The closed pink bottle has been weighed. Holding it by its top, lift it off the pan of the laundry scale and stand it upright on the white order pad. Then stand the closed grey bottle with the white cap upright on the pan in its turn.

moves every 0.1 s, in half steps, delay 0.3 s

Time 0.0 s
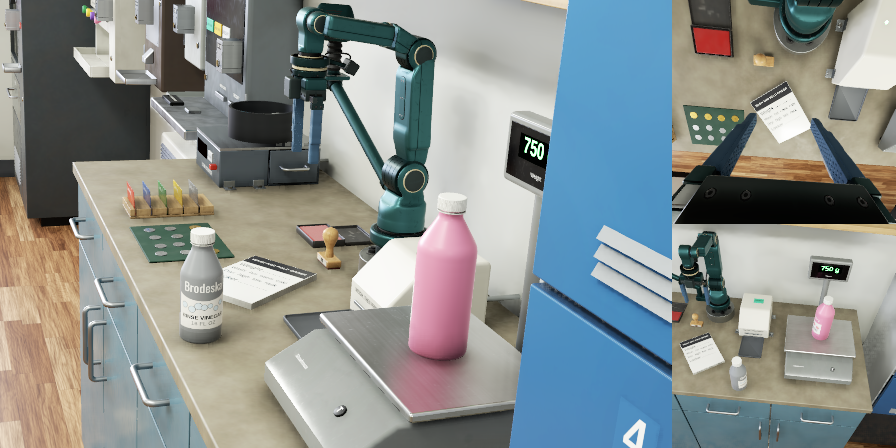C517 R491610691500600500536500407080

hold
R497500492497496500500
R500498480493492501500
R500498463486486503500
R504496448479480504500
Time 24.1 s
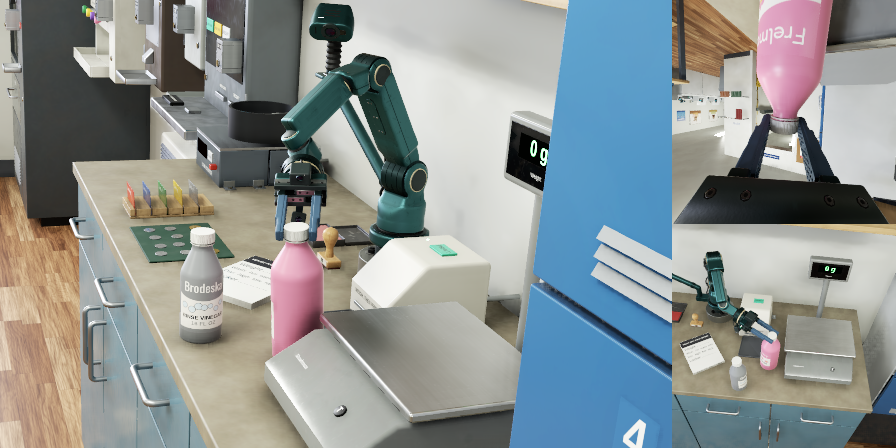C517 R491617598499528404600495498037

hold
hold
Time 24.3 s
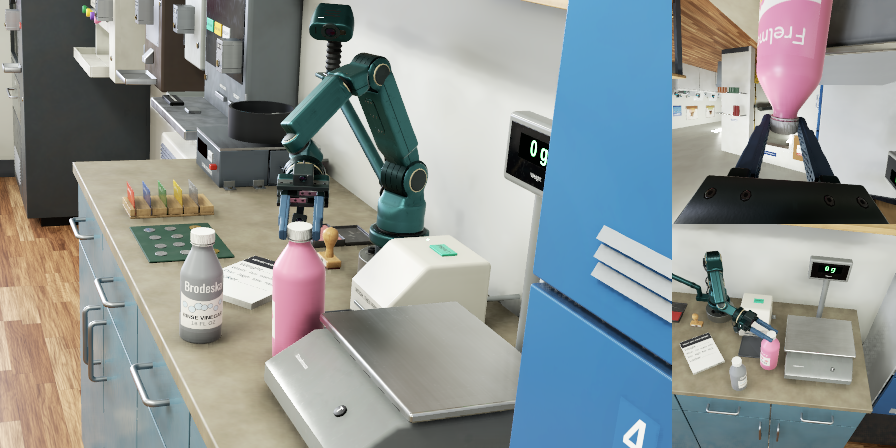C517 R492617599500526403600497500037

hold
hold
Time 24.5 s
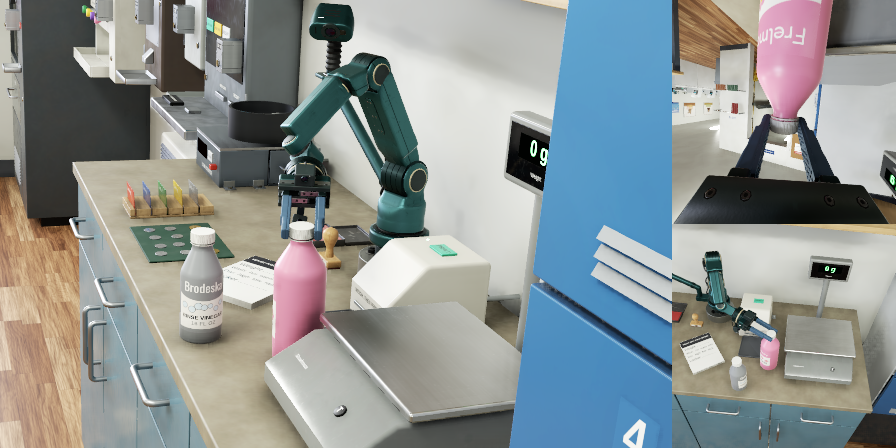C517 R493617599501525403600499501037

R500492503499498501490
R499472507494498503500
R494456520493498501500
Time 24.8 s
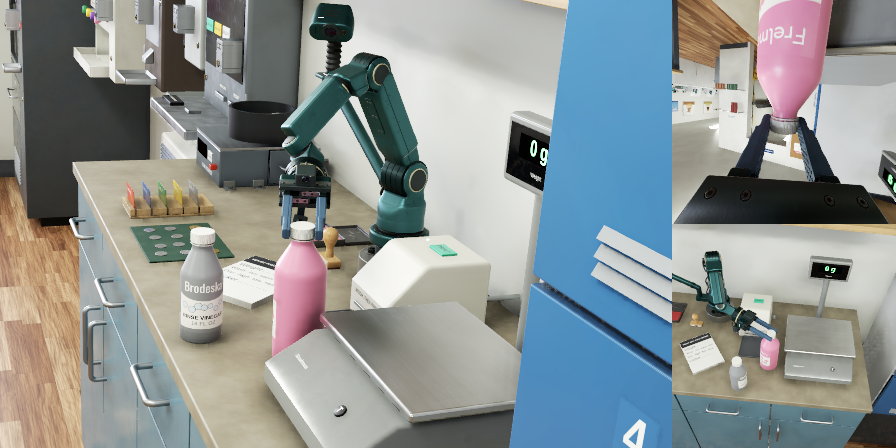C517 R493617600501524403600499501037

R487444535493498501500
R478448560
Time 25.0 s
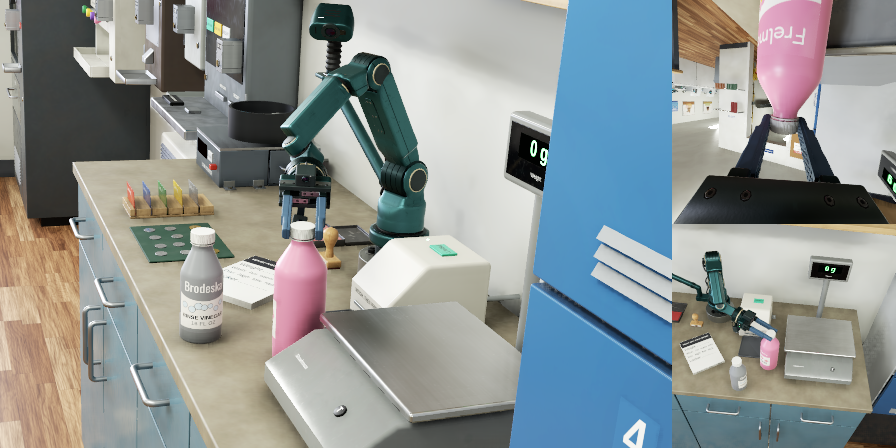C517 R493617600501524403600499501037

R468454581497498500500
R461462602
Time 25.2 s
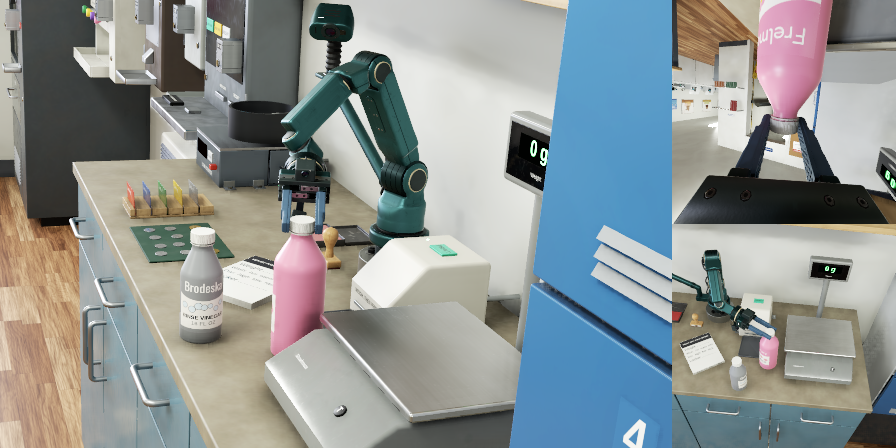C517 R492614601502523403600500502037

R454470618
R450478630
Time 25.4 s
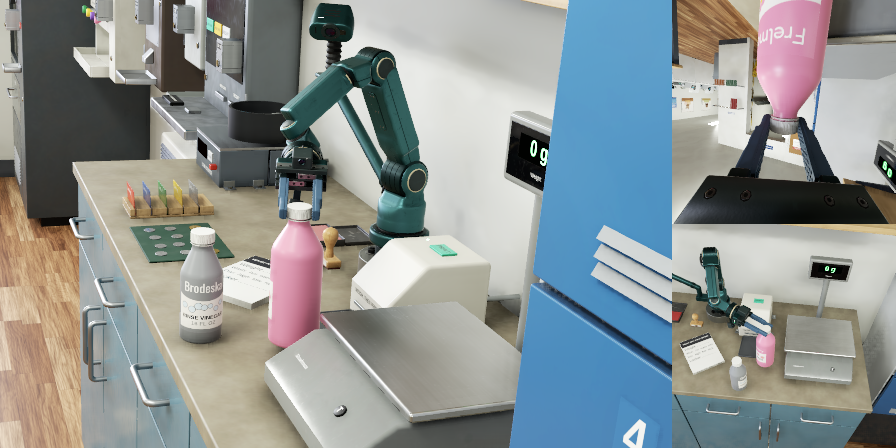C517 R491610606502522403600500502037

R450484639
R453488645499502501500
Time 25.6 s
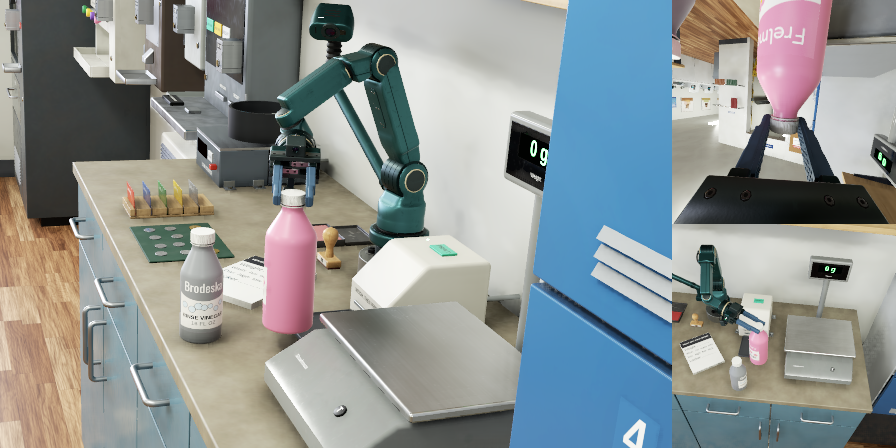C517 R488608614503522403600500503037

R456494647
R458500647497506500500
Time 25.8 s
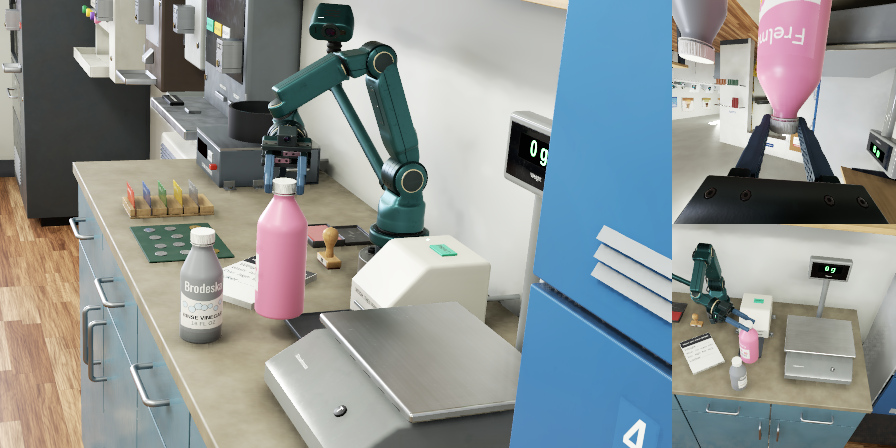C517 R484606624503522403600500503037

R461506647497506500500
R465510646497508500500
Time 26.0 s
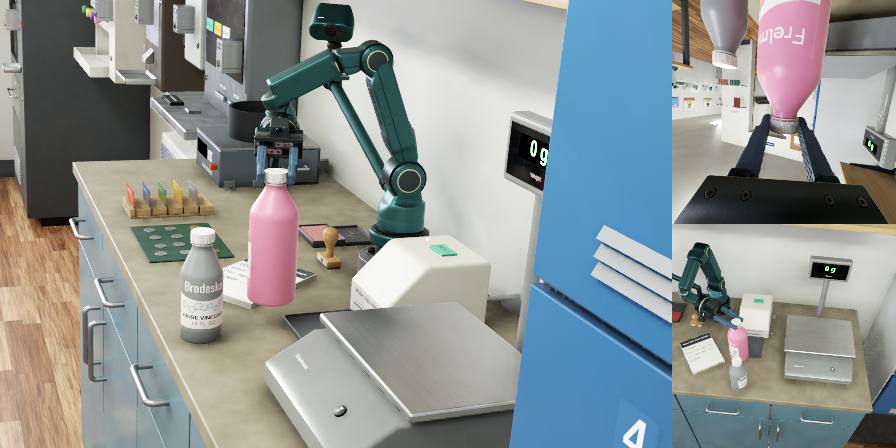C517 R480605635502522403600500502037

R468516640497508500500
R474522629497508500500
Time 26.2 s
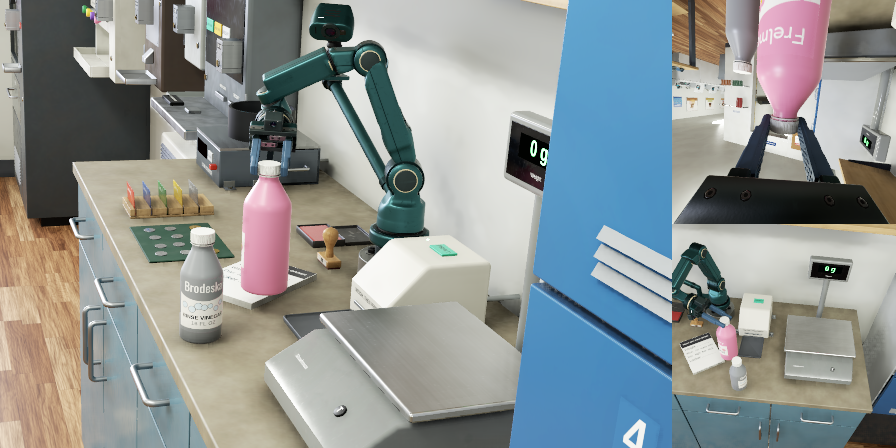C517 R476606646501523403600500501037

R479528612497508500500
R485532586
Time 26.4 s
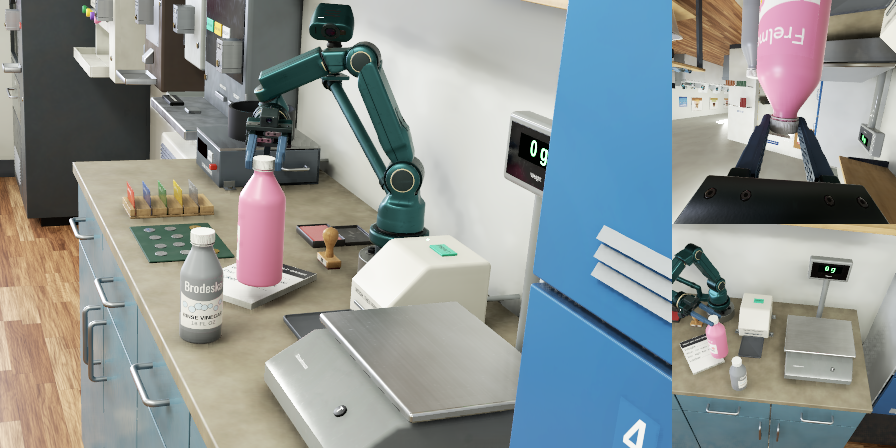C517 R474606657499522403600500499037

R489534562
R493530535499502499500
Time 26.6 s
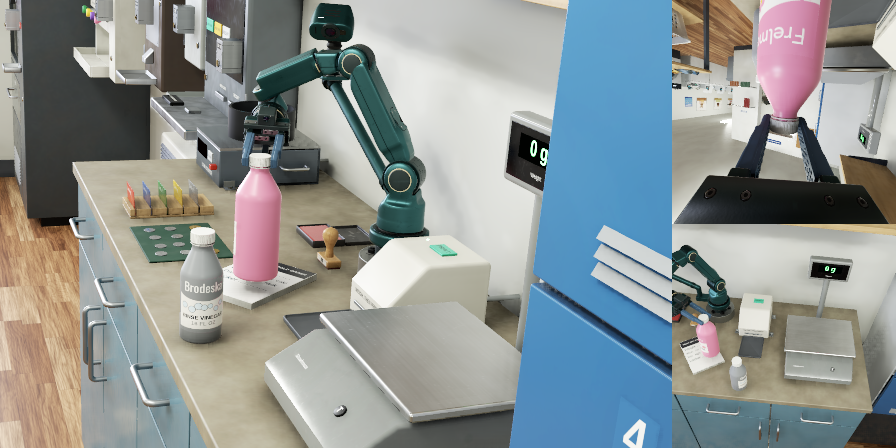C517 R471608667497522403600500497037

R496524518
R499514507
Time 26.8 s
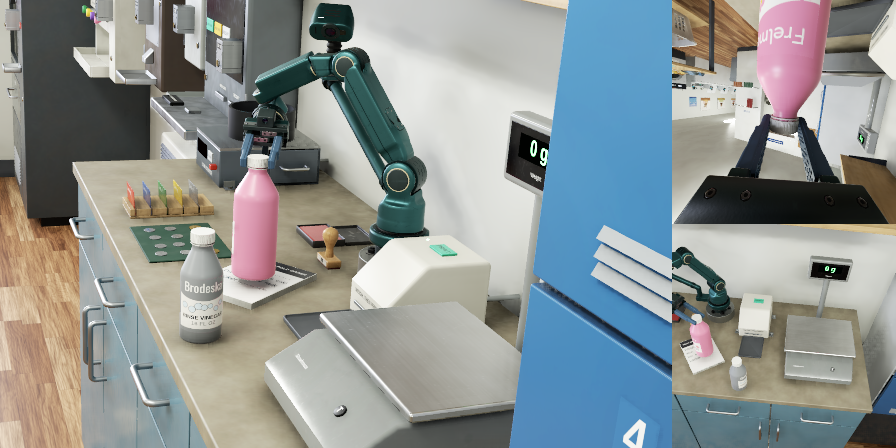C517 R470611674495522403600500495037

hold
hold
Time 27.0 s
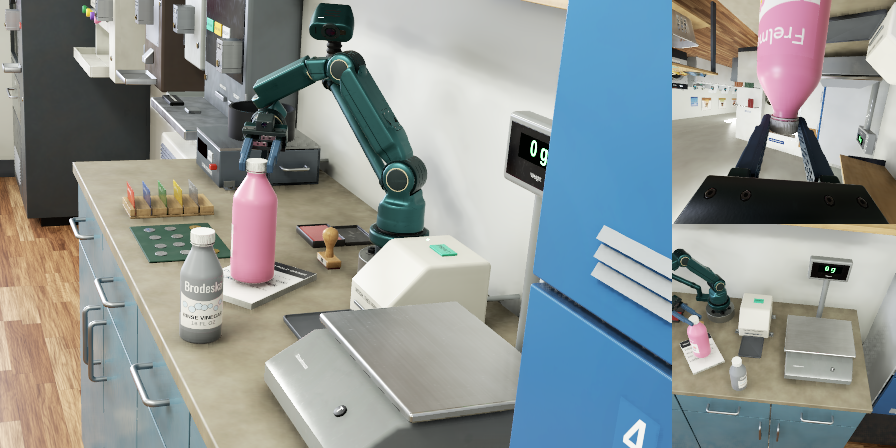C517 R470613677495522403600500495037

hold
R500504500500500500540
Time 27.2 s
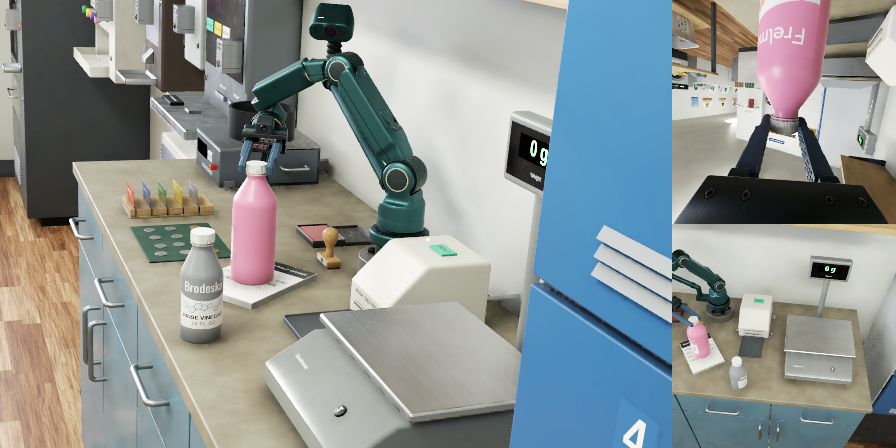C517 R470614677495521402600500495037

R500502500500500500540
R500500500500500500532
R500496497
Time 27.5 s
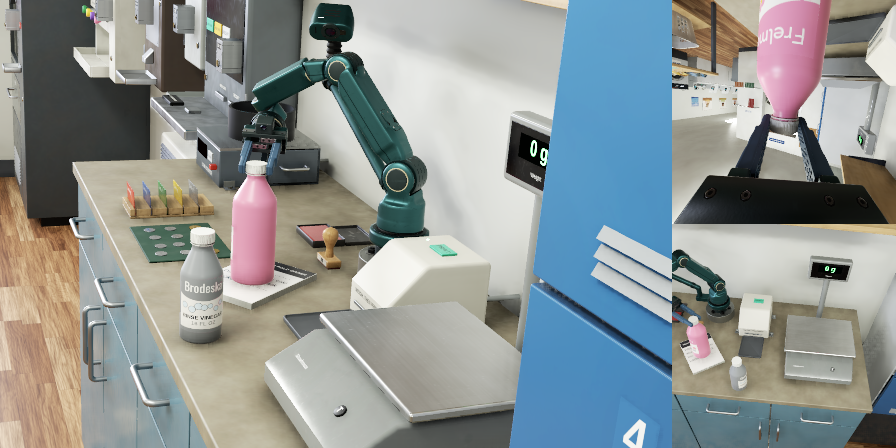C517 R470614677495521402600500495037

R494492486503496500500
R489486469507492499500
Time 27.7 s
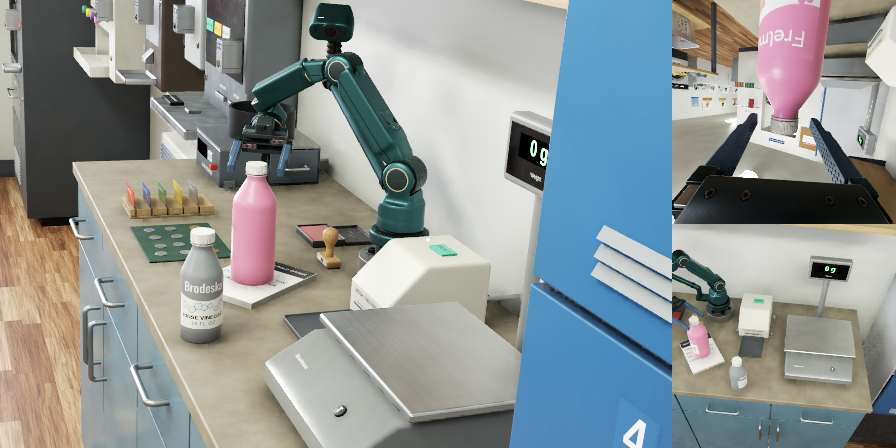C517 R470615677495521402600500494077

R480478446510488499500
R474470427513486499500
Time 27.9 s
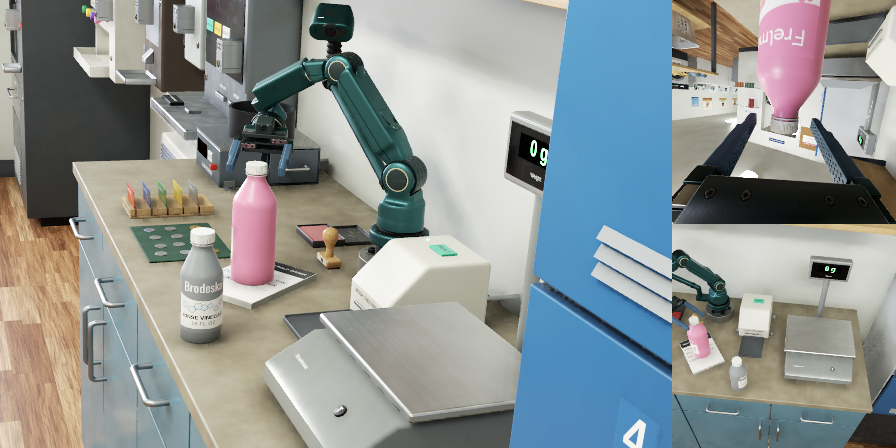C517 R470614677495521402600500495080

R464470408513486499500
R460474396511486500500
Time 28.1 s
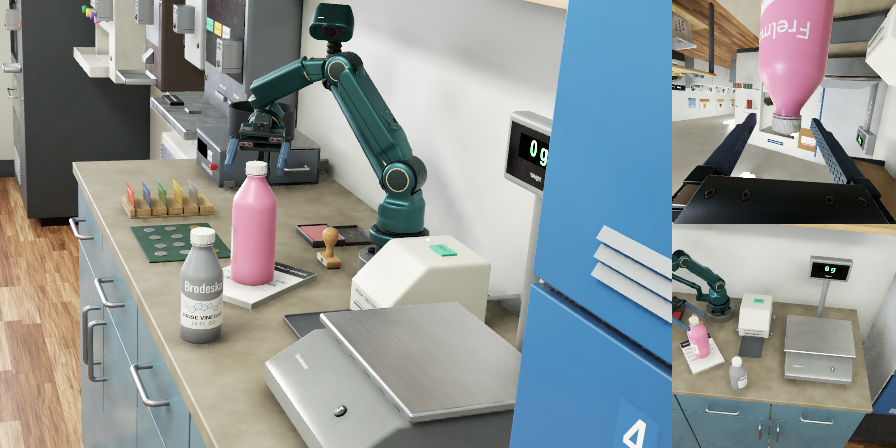C517 R469613675497523403600500497080

R454486384511486500500
R453498380510486501500
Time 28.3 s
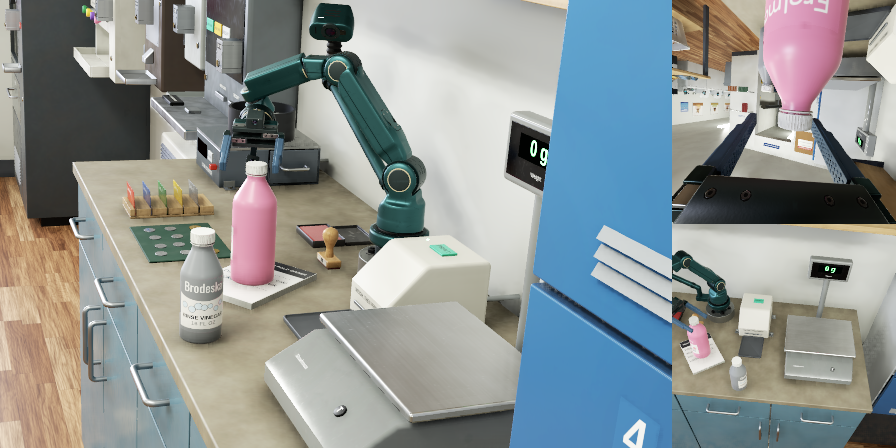C517 R467611669501527404600499501080

R453516380509488503500
R456532383506490503500
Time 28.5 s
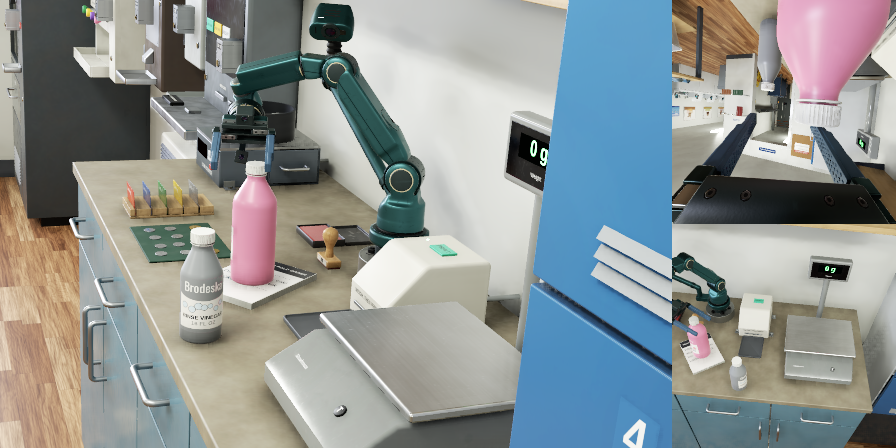C517 R463609661505530405600499505080

R461550394503492503500
R467560405500494500500
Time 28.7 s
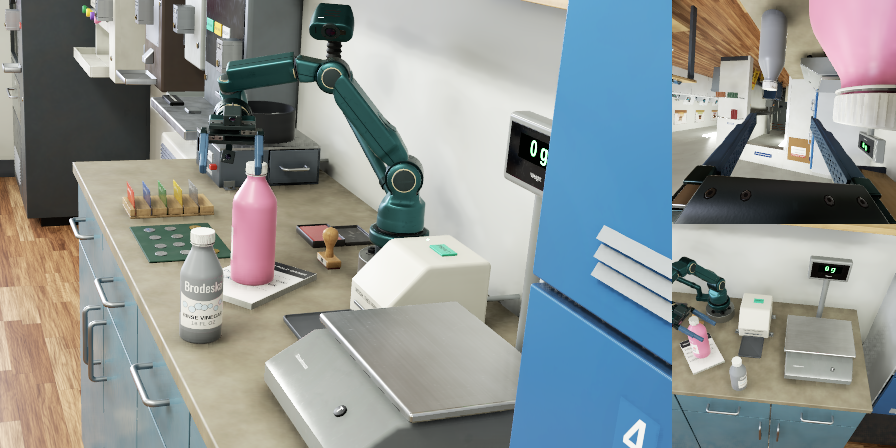C517 R460609652509533406600499509080

R474562427500496500500
R480554444497496500500
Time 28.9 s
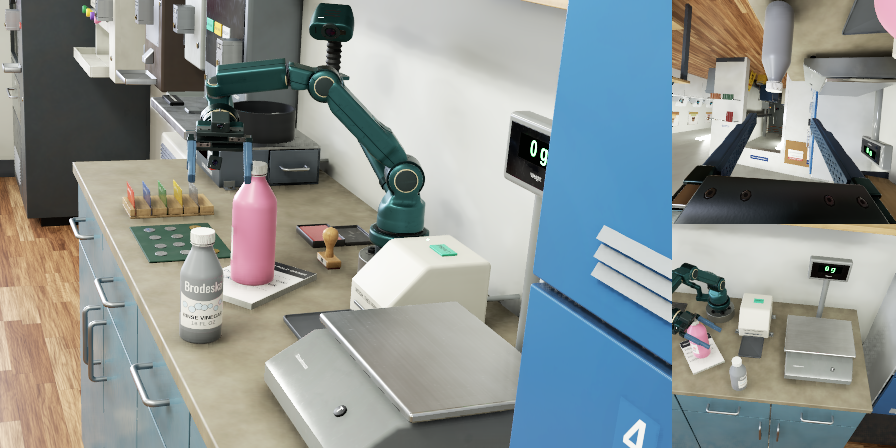C517 R456611643512535407599500512080

R487538465
R493522482
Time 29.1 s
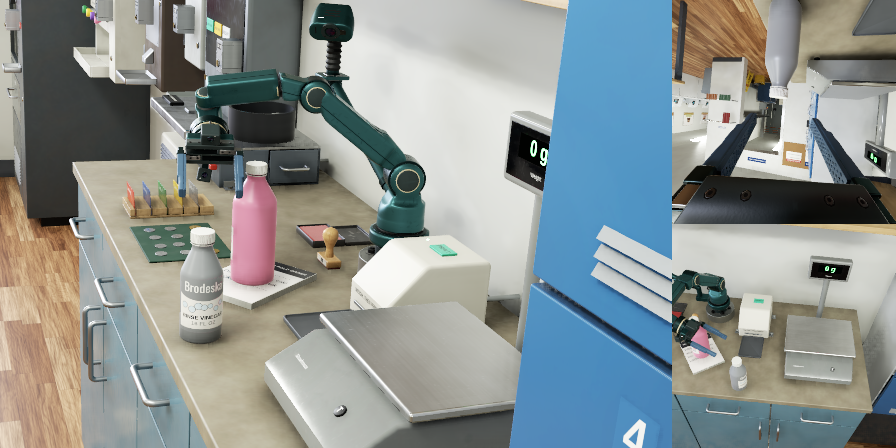C517 R454616636514535407599500514080

hold
hold
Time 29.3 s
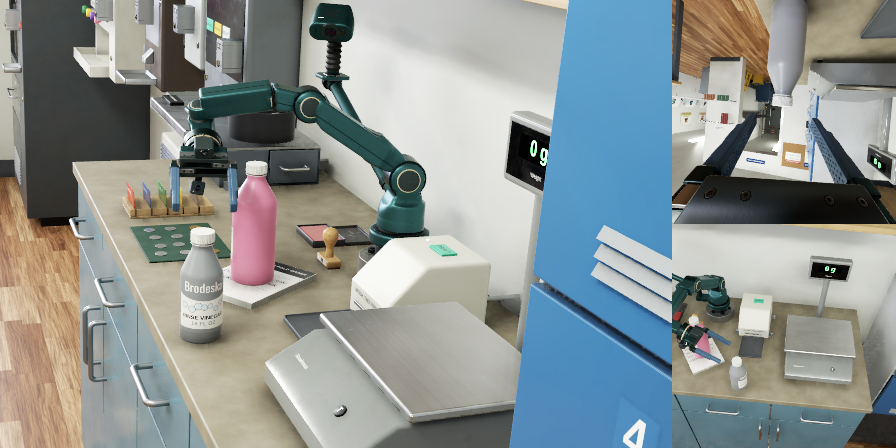C517 R453620631515534407599500516080

hold
hold
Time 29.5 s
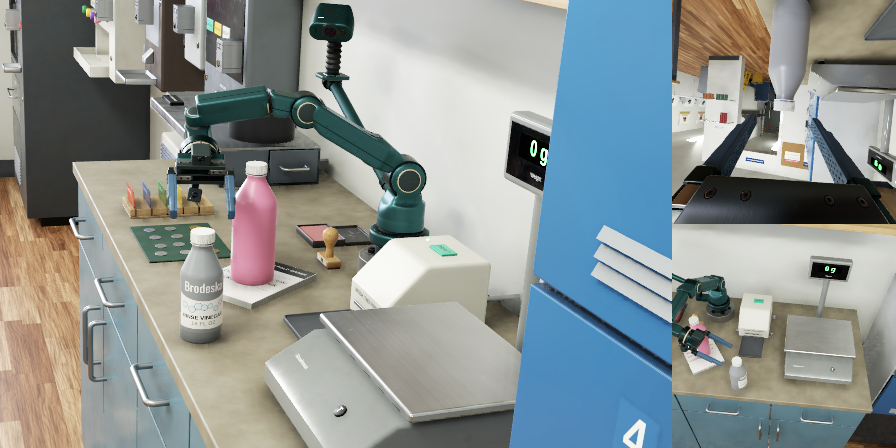C517 R452622630515534407599500516080

R501506487
R504514470
R508524449
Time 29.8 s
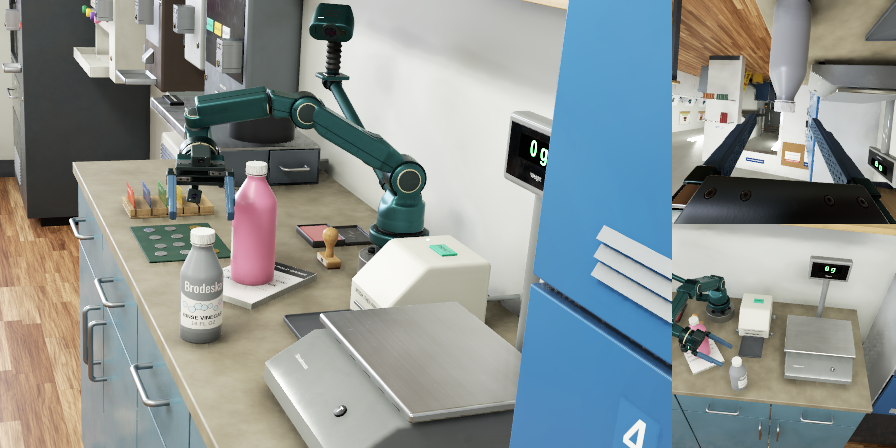C517 R452622630515534407599500516080

R511532432
R512534428
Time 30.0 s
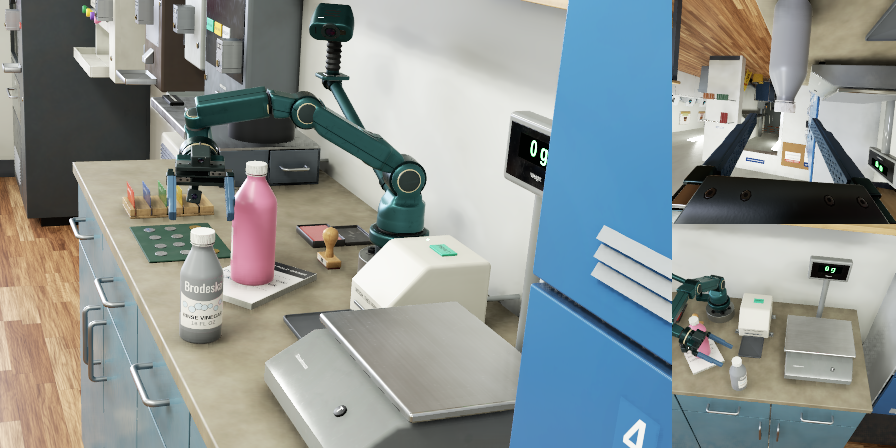C517 R452622629515534407599500516080

R511532432
R507524448
